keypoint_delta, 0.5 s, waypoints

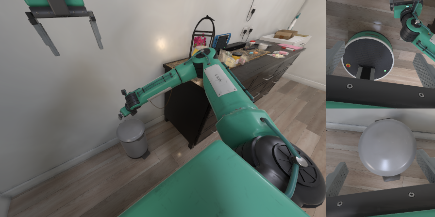R -234 527 503, -42 83 38, 64 -3 77, 110. L -259 98 372, 0 100 0, 83 0 56, 110. Camera 1167, 0 69 72, 100 0 0

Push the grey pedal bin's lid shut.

done
